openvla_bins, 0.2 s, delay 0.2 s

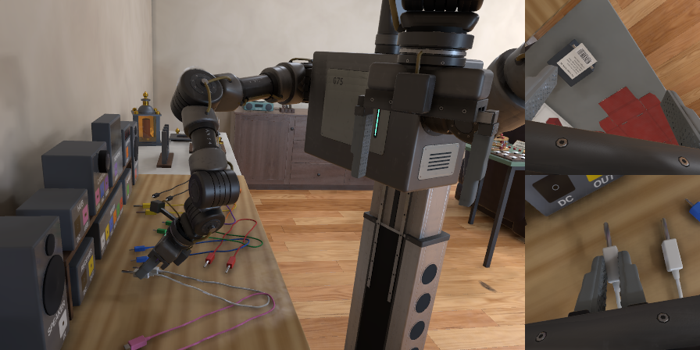R -272 218 893, -71 65 26, 10 -28 96, 14. L 163 4 432, -6 95 30, 77 23 -60, 110. Base. Camera 534, 6 -95 -29

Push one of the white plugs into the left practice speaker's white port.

132 135 87 119 111 123 0 128 128 128 128 128 128 255 128 128 128
